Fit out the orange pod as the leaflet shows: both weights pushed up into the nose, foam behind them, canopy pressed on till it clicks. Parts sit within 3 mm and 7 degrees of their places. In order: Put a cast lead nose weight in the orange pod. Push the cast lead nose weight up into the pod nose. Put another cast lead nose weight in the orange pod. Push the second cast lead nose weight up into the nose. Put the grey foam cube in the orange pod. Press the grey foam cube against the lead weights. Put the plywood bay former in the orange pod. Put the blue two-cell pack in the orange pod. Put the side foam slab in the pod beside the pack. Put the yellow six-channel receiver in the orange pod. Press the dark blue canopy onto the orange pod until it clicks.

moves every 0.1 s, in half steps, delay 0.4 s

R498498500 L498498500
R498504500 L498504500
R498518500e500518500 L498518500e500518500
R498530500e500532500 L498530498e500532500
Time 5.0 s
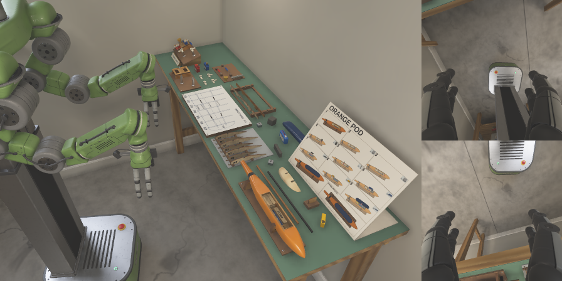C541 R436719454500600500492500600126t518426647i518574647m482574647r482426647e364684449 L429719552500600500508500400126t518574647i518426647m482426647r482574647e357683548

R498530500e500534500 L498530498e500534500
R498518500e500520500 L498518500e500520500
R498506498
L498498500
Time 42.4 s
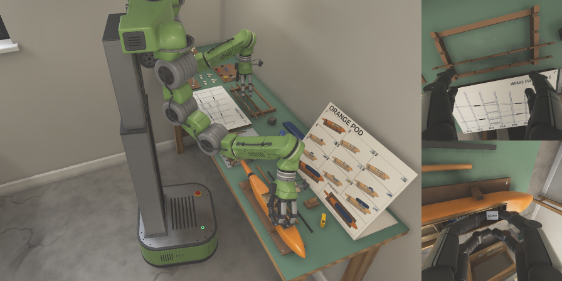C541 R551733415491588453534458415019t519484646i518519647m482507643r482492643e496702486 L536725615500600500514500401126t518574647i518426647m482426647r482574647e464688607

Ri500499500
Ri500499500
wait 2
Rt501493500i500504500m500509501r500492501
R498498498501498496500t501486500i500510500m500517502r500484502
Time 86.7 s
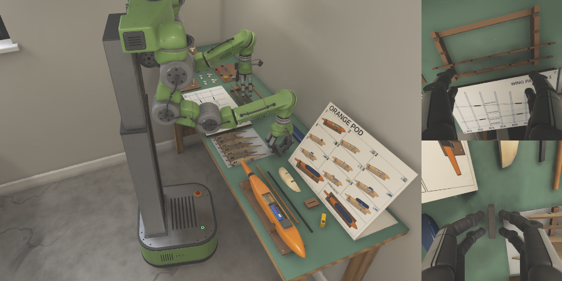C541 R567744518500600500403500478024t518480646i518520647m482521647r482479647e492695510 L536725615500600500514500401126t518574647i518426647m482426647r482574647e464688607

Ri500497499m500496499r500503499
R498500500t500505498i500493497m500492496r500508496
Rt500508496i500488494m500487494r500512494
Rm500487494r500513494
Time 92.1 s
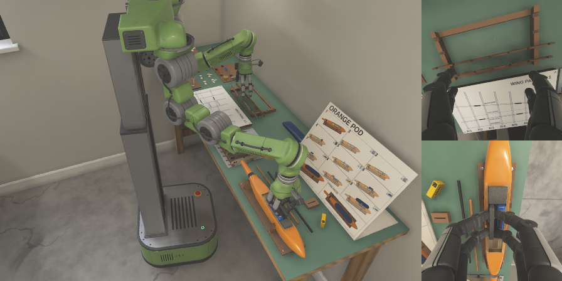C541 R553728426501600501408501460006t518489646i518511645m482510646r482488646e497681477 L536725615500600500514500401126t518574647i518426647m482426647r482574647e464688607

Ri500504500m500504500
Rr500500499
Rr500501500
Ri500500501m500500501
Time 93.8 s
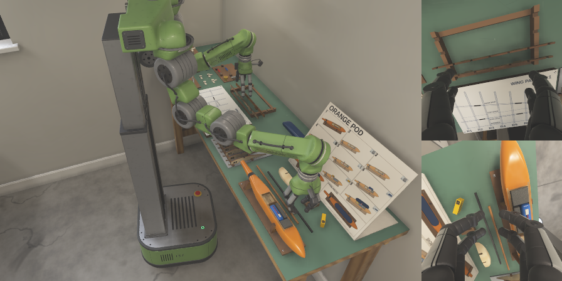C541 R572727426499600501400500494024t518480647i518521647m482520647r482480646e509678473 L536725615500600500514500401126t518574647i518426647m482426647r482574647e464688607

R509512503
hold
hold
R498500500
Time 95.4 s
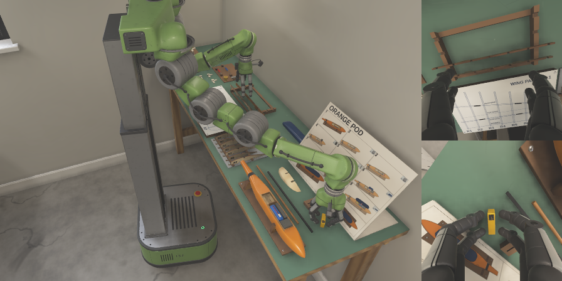C541 R592744426500600500406500533024t518480647i518520646m482520647r482480646e527675468 L536725615500600500514500401126t518574647i518426647m482426647r482574647e463688607

Rt500505500i500495500m500495500r500505500
Rt500505500i500495500m500495500r500505500
Rt500505500i500495500m500495500r500505500
Rt500505500i500495500m500495500r500505500
Rt500502499i500498499m500497499r500502499
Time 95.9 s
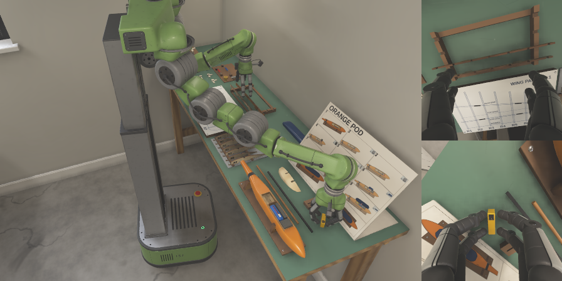C541 R592744426500600500406500533017t518485647i518517646m482516647r482483646e527675468 L536725615500600500514500401126t518574647i518426647m482426647r482574647e463688607

Rt501506497i500492496m500492496r500507496
Rt501509495i500486494m500486493r500513494
Rt500511495i500485493m500485493r500515493
Rt500510496i500485494r500514494
hold
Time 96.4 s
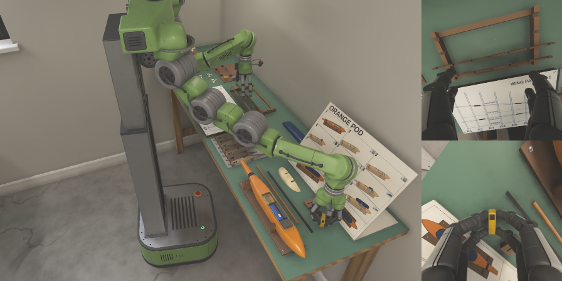C541 R592744426500600500406500533010t518488647i518514647m482513647r482487647e527675468 L536725615500600500514500401126t518574647i518426647m482426647r482574647e463688607

hold
R498470502
R492442503500498500500
R467428511500480498500
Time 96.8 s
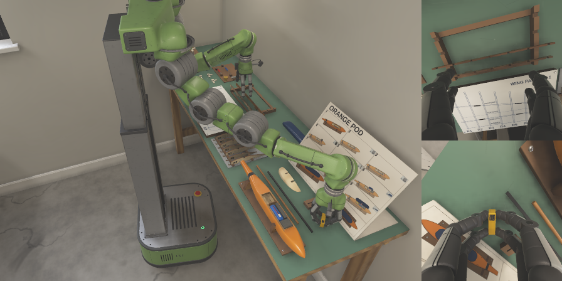C541 R592744426500600500406500533008t518489646i518513646m482512646r482487646e527675468 L536725615500600500514500401126t518574647i518426647m482426647r482574647e463688607

R435432522502460500500
R404442533502442500500
R388450537500432500500
R382460538500430502500
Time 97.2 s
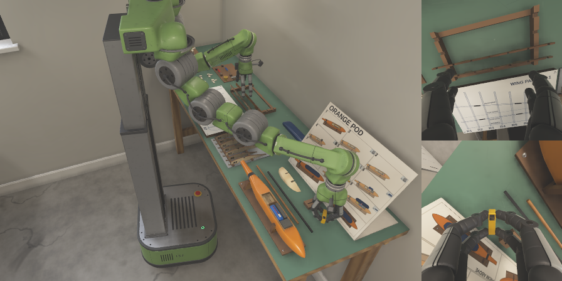C541 R591737426500600500405500531008t518489646i518513646m482512646r482487646e527674468 L536725615500600500514500401126t518574647i518426647m482426647r482574647e463688607

R384466538500434502500
R396480534501452504500
R409494530503470504500
R423506526503486504500e446516532 Le500498500
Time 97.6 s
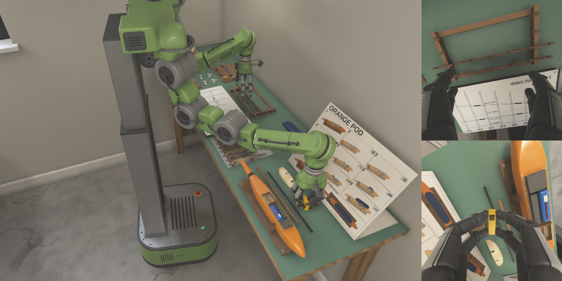C541 R572726432502600499401502490008t518489646i518513646m482512646r482487646e512679475 L536725615500600500514500401126t518574647i518426647m482426647r482574647e463688607

R434512520e455522527
R459510512e474514516
Re493504505
hold
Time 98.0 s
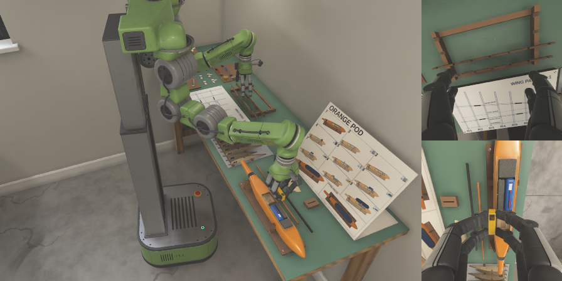C541 R552722439502600500408502461008t518489646i518513646m482511646r482487646e494680485 L536725615500600500514500401126t518574647i518426647m482426647r482574647e464688607

hold
hold
hold
R496502501
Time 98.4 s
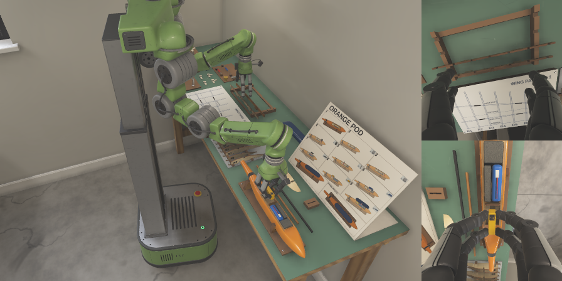C541 R545724441501600500408501460008t518489646i518513646m482511646r482487646e488683489 L536725615500600500514500401126t518574647i518426647m482426647r482574647e464688607

R496508501
R496510501
R498510500
R498510500
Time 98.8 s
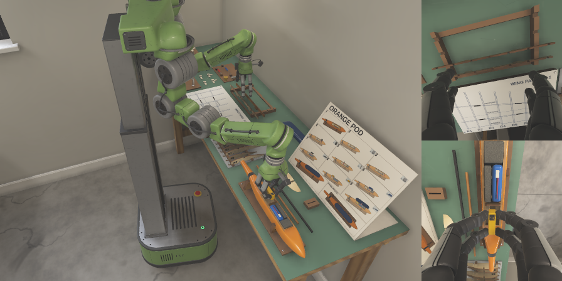C541 R545724441501600500408501460008t518489646i518513646m482511646r482487646e488683488 L536725615500600500514500401126t518574647i518426647m482426647r482574647e464688607

R498510502
R498510502
R498510502
R498508500
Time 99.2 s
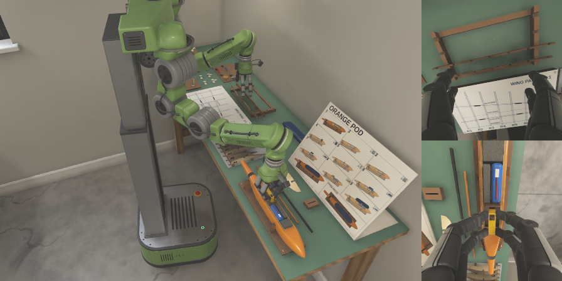C541 R545726441500600500408501460008t518489646i518513646m482511646r482487646e488684488 L536725615500600500514500401126t518574647i518426647m482426647r482574647e464688607

R496508501i501486494m501487494r501514495
hold
R498502502
hold
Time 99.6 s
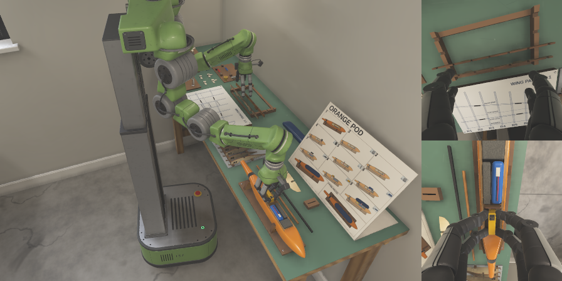C541 R545729441501600500408501460008t518489646i518513646m482511646r482487646e488686489 L536725615500600500514500401126t518574647i518426647m482426647r482574647e464688607

hold
Rt500508497i501488496m501489496r501511496
Rt500503499i500495499m500496499r500504499
Rt500499500i500501500m500501500r500499500
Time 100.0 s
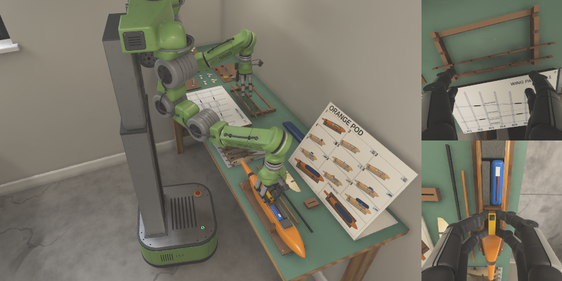C541 R545730441501600500408501460008t518489646i518513646m482512646r482488646e488687489 L536725615500600500514500401126t518574647i518426647m482426647r482574647e464688607

Rt500499500r500499500
Rt500498499i500502499m500501499r500498499
Rt500498500i500502500m500502500r500498500
Rt500495500i500504500m500505500r500496500
Rm500504500
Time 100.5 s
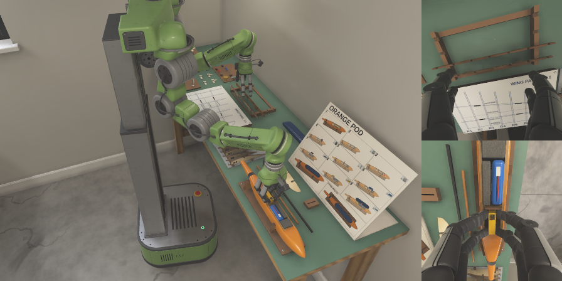C541 R545730441501600500408501460010t518488647i518514647m482513647r482487647e488687489 L536725615500600500514500401126t518574647i518426647m482426647r482574647e464688607

Rt500495500i500502500m500503500
Rt500498500
hold
hold
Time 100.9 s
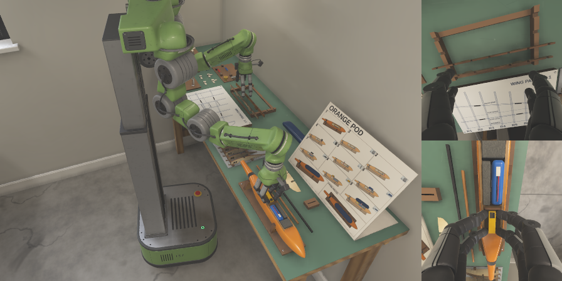C541 R545730441501600500408501460015t518486646i518517646m482515646r482484646e488687489 L536725615500600500514500401126t518574647i518426647m482426647r482574647e464688607

R501482504
R505468509
R513476516
R517496520
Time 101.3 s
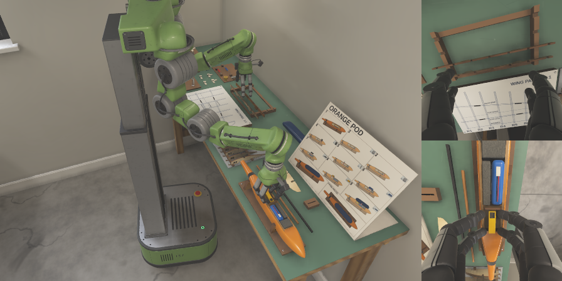C541 R545730441501600500408501460021t518481647i518518646m482518646r482482646e488687489 L536725615500600500514500401126t518574647i518426647m482426647r482574647e464688607

R512504514
R505500505
hold
hold
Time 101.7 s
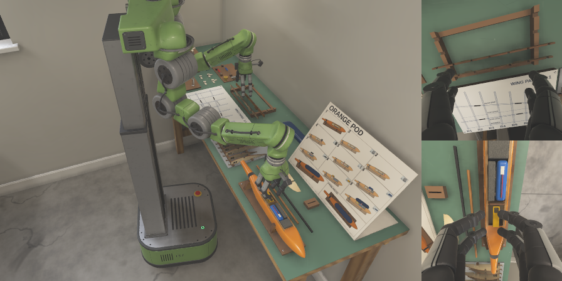C541 R547726443501600500408501460021t518481647i518518646m482518646r482482646e488685489 L536725615500600500514500401126t518574647i518426647m482426647r482574647e464688607

hold
R498500500
R500504500
R500504498
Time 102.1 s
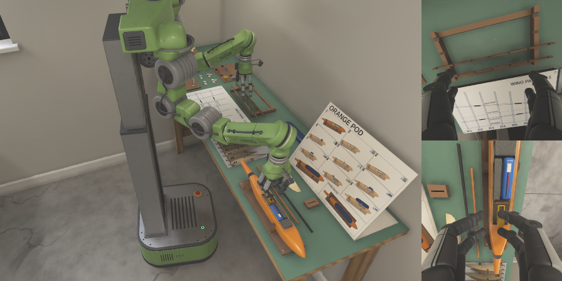C541 R549727444501600500408501460021t518481647i518518646m482518646r482482646e489685489 L536725615500600500514500401126t518574647i518426647m482426647r482574647e464688607

hold
R498502500
R498504500
R498504500m500501501
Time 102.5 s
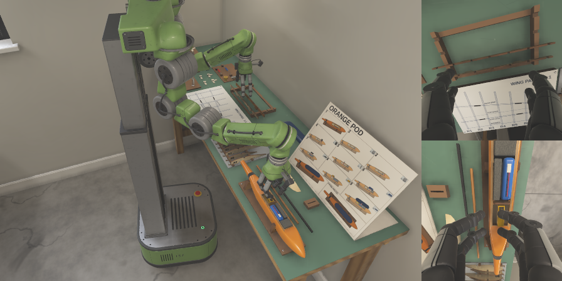C541 R549727444501600500408501460021t518481647i518518646m482518646r482482646e489685489 L536725615500600500514500401126t518574647i518426647m482426647r482574647e464688607

R498504500
Ri500500501
R498504498
Rm500501500
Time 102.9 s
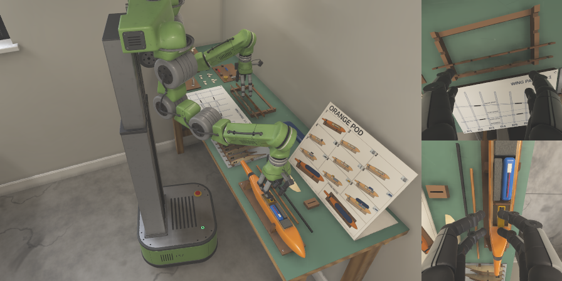C541 R549728444501600500408501460021t518481647i518518646m482518646r482482646e490686489 L536725615500600500514500401126t518574647i518426647m482426647r482574647e464688607

hold
Ri500501501m500502500
R498504500
hold
R496504503
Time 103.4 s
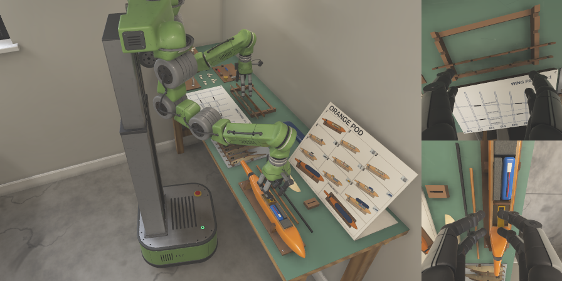C541 R549728444501600500408501460021t518481647i518518646m482518647r482482646e489686489 L536725615500600500514500401126t518574647i518426647m482426647r482574647e464688607

R496502503
R498504502i500502501
hold
hold
R499484504t500497500i500506501m500503500r500497500
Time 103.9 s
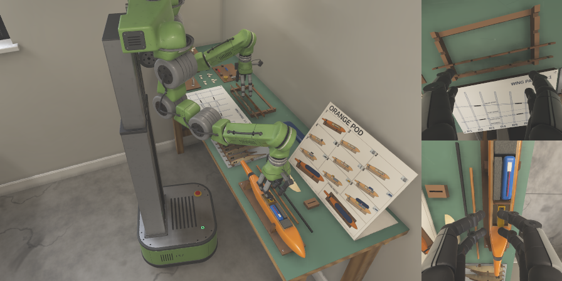C541 R549728444501600500408500460020t518481647i518518646m482519647r482482646e489686489 L536725615500600500514500401126t518574647i518426647m482426647r482574647e464688607

R504466514t500492500i500513501m500510500r500491500
R520468552t500487500i500516500m500514500r500486500
R536488592500502500500t500485500i500514499m500515500r500484500
R546498617500504500500
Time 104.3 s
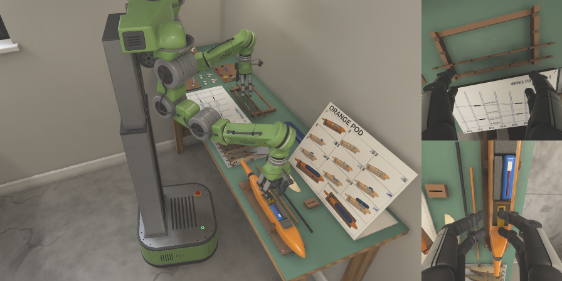C541 R549728445501600500408500460021t518481647i518518646m482520647r482482646e489686490 L536725615500600500514500401126t518574647i518426647m482426647r482574647e464688607

R549500626m500505500
R546502631502504500500
R540502632
R532500631502502500500
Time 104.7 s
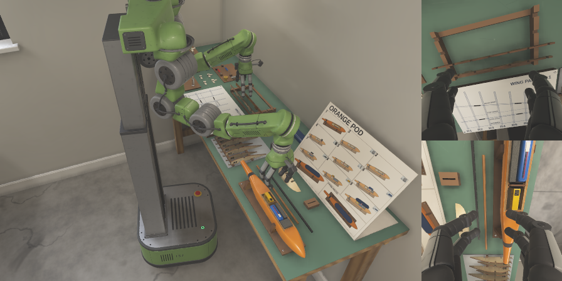C541 R554724457501600500408500461052t518466647i518535647m482534647r482467647e490684493 L536725615500600500514500401126t518574647i518426647m482426647r482574647e464688607

R526500634
R518502637
R514502637
R514500635e518494540
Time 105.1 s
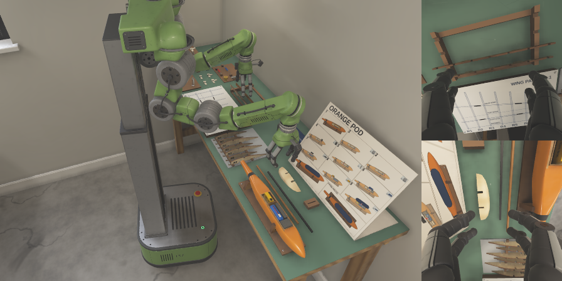C541 R564724484500600500407500463058t518463647i518537646m482537647r482463646e492686500 L536725615500600500514500401126t518574647i518426647m482426647r482574647e464688607

R522502634e530484540
R545502625502500500500e551480545 Le504504499
R567504611
R594506587
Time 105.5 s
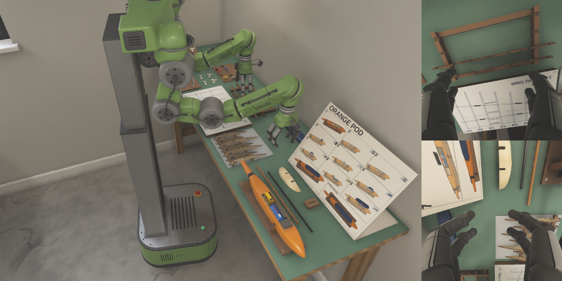C541 R568725513500600500407500463058t518463647i518537646m482537647r482463646e495688508 L536725615500600500514500401126t518574647i518426647m482426647r482574647e464688607

R606510563
R591524529
R565536502
R533528491
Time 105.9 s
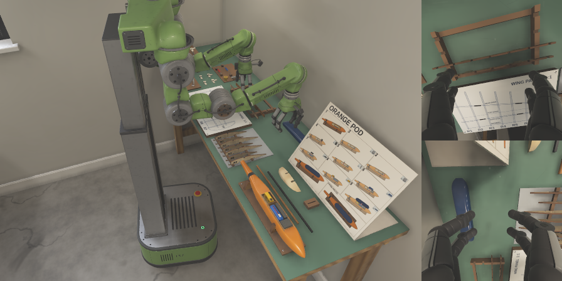C541 R578726538499600499407499463058t518463647i518537646m482537647r482463646e505684518 L536725615500600500514500401126t518574647i518426647m482426647r482574647e464688607

hold
hold
hold
hold
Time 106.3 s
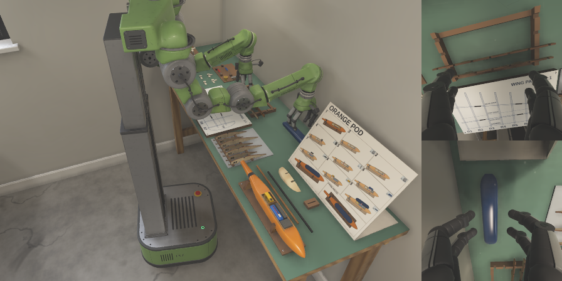C541 R595732544499600500407499463058t518463647i518537646m482537647r482463646e522682523 L536725615500600500514500401126t518574647i518426647m482426647r482574647e464688607

hold
R501500496
R501500496
R499500496
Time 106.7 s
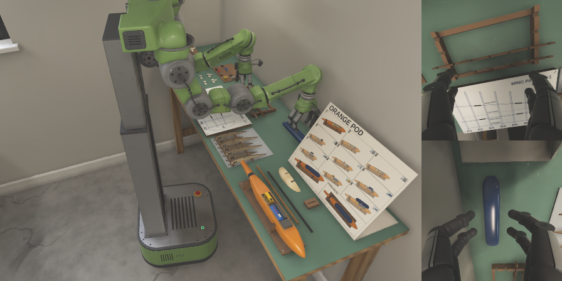C541 R596732543500600500407500463058t518463647i518537646m482537647r482463646e522682523 L536725615500600500514500401126t518574647i518426647m482426647r482574647e463688607

hold
hold
hold
R492520513
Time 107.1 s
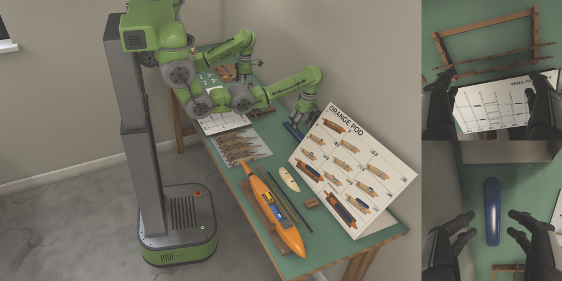C541 R597732543500600500407500463058t518463647i518537646m482537647r482463646e523682523 L536725615500600500514500401126t518574647i518426647m482426647r482574647e463688607

R486542526
R482552527
R487548522500502500500
R492542511
R497532505
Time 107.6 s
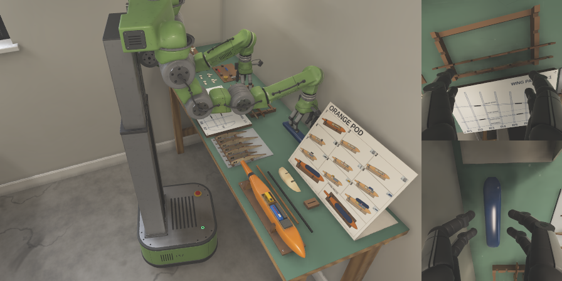C541 R596734543500600500407500463058t518463647i518537646m482537647r482463646e522683523 L536725615500600500514500401126t518574647i518426647m482426647r482574647e464688607

R498518498500500498500
hold
hold
hold
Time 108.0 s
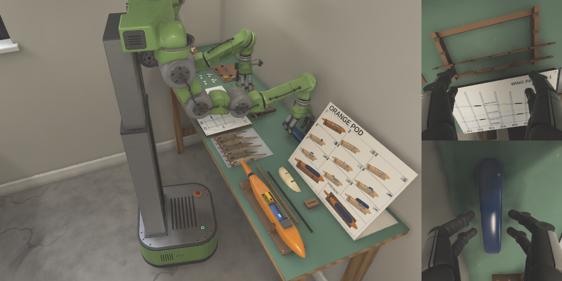C541 R594744548500600500407500464058t518463647i518537646m482537647r482463646e520688525 L536725615500600500514500401126t518574647i518426647m482426647r482574647e464688607

hold
hold
hold
hold
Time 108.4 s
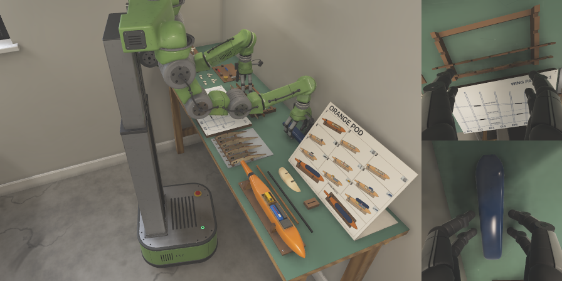C541 R594747548500600500407500464058t518463647i518537646m482537647r482463646e520689525 L536725615500600500514500401126t518574647i518426647m482426647r482574647e464688607

R496496501t500505500i500495500m500495500r500505500
hold
Rt500505500i500495500m500495500r500505500
Rt500505500i500495500m500495500r500505500
Rt500505500i500495500m500495500r500505500
Rt500505500i500495500m500495500r500505500
Rt500505500i500495500m500494500r500505500
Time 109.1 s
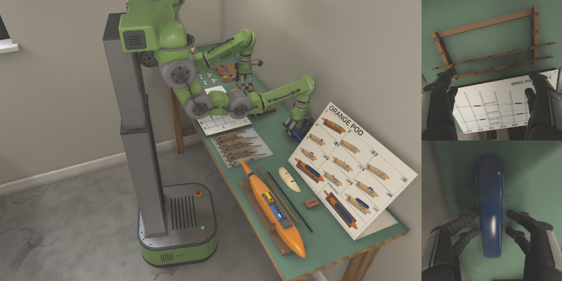C541 R594746548500600500407500464050t518467647i518533646m482533647r482467646e520689525 L536725615500600500514500401126t518574647i518426647m482426647r482574647e464688607

Rt500502499i500497499m500496499r500503499
R498500498t500507498i500490498m500489497r500509498
Rt500512496i500483495m500483494r500516495
Rt500514496i500481495m500481494r500519495
Ri500483495
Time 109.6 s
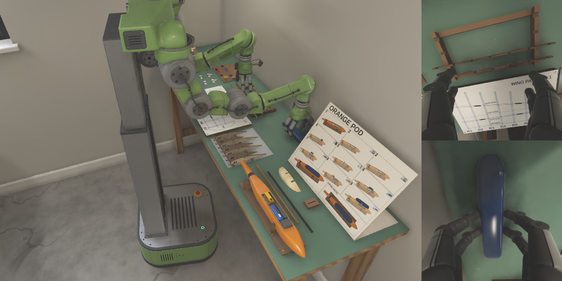C541 R594746548500600500407500464041t518472647i518529647m482529647r482472647e520689525 L536725615500600500514500401126t518574647i518426647m482426647r482574647e464688607

Rr500518495
Ri500483495
hold
R498482498
R498452498
R478432491
R440434479
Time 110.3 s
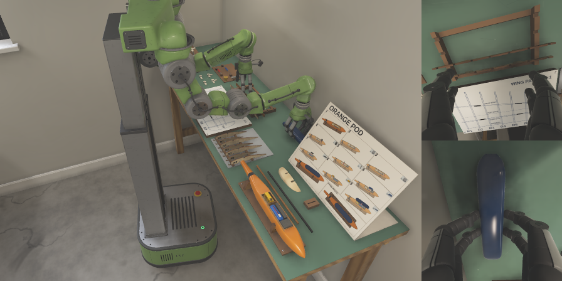C541 R594747548500600500407500464038t518473646i518527646m482527646r482473646e520689525 L536725615500600500514500401126t518574647i518426647m482426647r482574647e464688607

R402448464
R380458455
R380466441
R393470423
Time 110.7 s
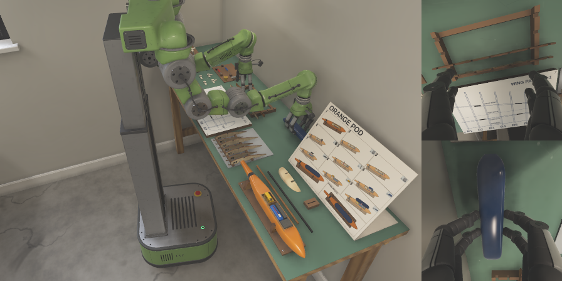C541 R592739548501600500407501464038t518473646i518527646m482527646r482473646e519687525 L536725615500600500514500401126t518574647i518426647m482426647r482574647e463688607

R426476400
R470484379
R504490366
R520492362
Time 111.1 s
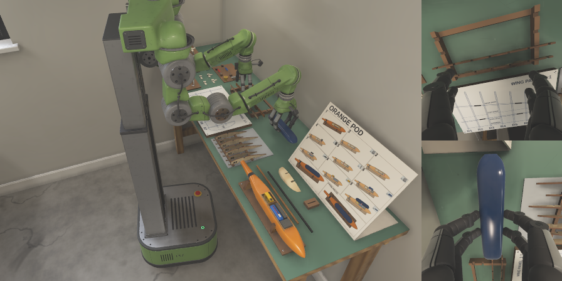C541 R571729539502600500407502464038t518473646i518527646m482527646r482473646e499690518 L536725615500600500514500401126t518574647i518426647m482426647r482574647e464688607

R522492361
R515492360
R505490360
R493490359498498500500
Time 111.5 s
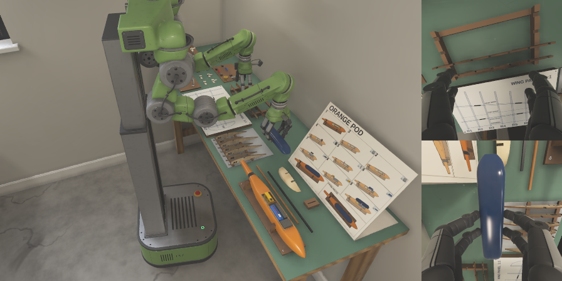C541 R562725515501600501407501464038t518473646i518527646m482527646r482473646e489687509 L536725615500600500514500401126t518574647i518426647m482426647r482574647e464688607

R481492361
R471494363
R462494366498500498500
R458494367
